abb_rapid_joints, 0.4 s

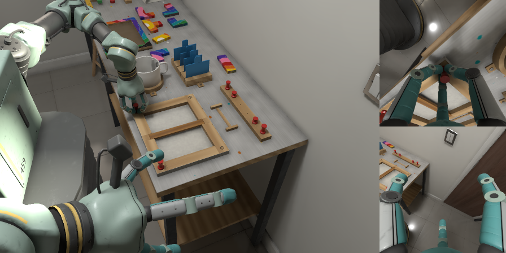R joints 69 69 -14 144 -125 103 -68, 406 -254 395, 79 39 -48, 36 -92 -16, 142, tips 0 -82 147, 71 41 147, -71 41 147. L joints 63 76 -78 136 -139 103 121, 321 348 33, 3 3 -100, -6 100 3, 7, tips 0 12 146, 7 -4 145, -12 -8 146. Torso joints 345. Base. Camera 378 -488 790, 11 69 -72, 99 -16 1
T_ROB_R: MoveAbsJ [69.2,68.6,-14.5,143.6,-125.3,103.3,-67.6], vmax, fine, tool0;
T_ROB_R: g_MoveTo 142.1;
T_ROB_R: Set_thumb [0.0,-81.8,146.7];
T_ROB_R: Set_index [70.7,40.8,146.7];
T_ROB_R: Set_middle [-70.7,40.8,146.7];
T_ROB_L: MoveAbsJ [63.0,76.2,-77.6,135.8,-139.2,103.0,120.8], vmax, fine, tool0;
T_ROB_L: g_MoveTo 7.0;
T_ROB_L: Set_thumb [0.0,12.3,145.7];
T_ROB_L: Set_index [7.0,-3.9,145.4];
T_ROB_L: Set_middle [-12.0,-7.5,146.1];
Set_torso [344.8];
Set_base [0.0,0.0,0.0];

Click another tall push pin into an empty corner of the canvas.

T_ROB_R: MoveAbsJ [69.4,68.7,-14.2,143.9,-125.1,103.5,-67.4], vmax, fine, tool0;
T_ROB_L: MoveAbsJ [64.1,76.6,-76.7,136.6,-138.3,104.6,120.0], vmax, fine, tool0;
T_ROB_L: g_MoveTo 0.0;
T_ROB_L: Set_thumb [0.0,2.8,141.7];
T_ROB_L: Set_index [-5.1,3.9,137.5];
T_ROB_L: Set_middle [1.0,1.2,138.3];
Set_base [0.0,0.1,0.0];
